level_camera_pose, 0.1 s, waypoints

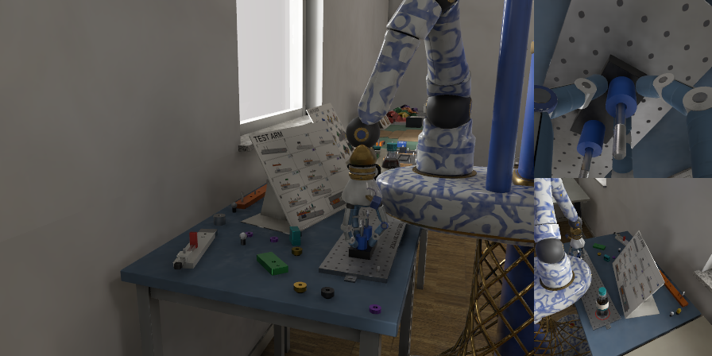R 214 391 992, 1 100 -1, -92 2 38, 30, tips 0 -24 147, 19 11 146, -20 11 147. Base. Camera 445, 0 24 97, 100 2 0
R554598498501600499408502538030t500500500i500500500m500500500 B500500500

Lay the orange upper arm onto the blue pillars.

R554598498501600499408502538076t500478500i521512500m481512500
